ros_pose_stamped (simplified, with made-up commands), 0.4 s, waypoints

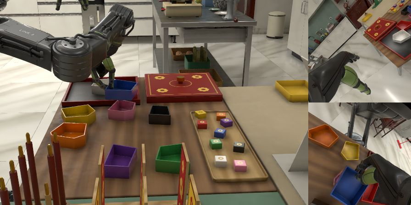R 402 -275 98, 22 -17 -96, -76 58 -28, 0, tips 15 39 124, 24 54 125, 6 53 125, -10 42 56, -22 41 51. L 500 274 275, 0 0 -100, -82 57 0, 96, tips 15 12 123, 21 -106 124, 4 -106 125, -13 -107 122, -28 -104 102. Base. Camera -78 -1327 495, 49 79 -37, 85 -53 -1
right_pose: {position: {x: 0.4019, y: -0.2748, z: 0.0977}, orientation: {x: -0.440, y: 0.887, z: -0.128, w: 0.061}}
right_gripper: {position: 0.0000}
right_thumb: {thumb_x: 0.0154, thumb_y: 0.0394, thumb_z: 0.1240}
right_index: {index_x: 0.0238, index_y: 0.0535, index_z: 0.1250}
right_middle: {middle_x: 0.0061, middle_y: 0.0531, middle_z: 0.1246}
right_ring: {ring_x: -0.0098, ring_y: 0.0420, ring_z: 0.0558}
right_little: {little_x: -0.0219, little_y: 0.0415, little_z: 0.0508}
left_pose: {position: {x: 0.4999, y: 0.2743, z: 0.2749}, orientation: {x: -0.466, y: 0.885, z: 0.000, w: 0.003}}
left_gripper: {position: 0.0960}
left_thumb: {thumb_x: 0.0151, thumb_y: 0.0120, thumb_z: 0.1231}
left_index: {index_x: 0.0211, index_y: -0.1057, index_z: 0.1242}
left_middle: {middle_x: 0.0040, middle_y: -0.1062, middle_z: 0.1253}
left_ring: {ring_x: -0.0125, ring_y: -0.1069, ring_z: 0.1215}
left_little: {little_x: -0.0281, little_y: -0.1044, little_z: 0.1022}
base: {forward: 0.0000, left: 0.0000, turn_left: 0.000}

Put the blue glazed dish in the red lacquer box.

right_pose: {position: {x: 0.3761, y: -0.1202, z: 0.0845}, orientation: {x: -0.485, y: 0.863, z: -0.125, w: 0.067}}
right_thumb: {thumb_x: 0.0172, thumb_y: 0.0552, thumb_z: 0.1173}
right_index: {index_x: 0.0214, index_y: 0.0461, index_z: 0.1221}
right_middle: {middle_x: 0.0057, middle_y: 0.0463, middle_z: 0.1213}
right_ring: {ring_x: -0.0099, ring_y: 0.0422, ring_z: 0.0556}
right_little: {little_x: -0.0216, little_y: 0.0415, little_z: 0.0507}
left_pose: {position: {x: 0.4997, y: 0.2754, z: 0.2748}, orientation: {x: -0.466, y: 0.885, z: 0.000, w: 0.003}}
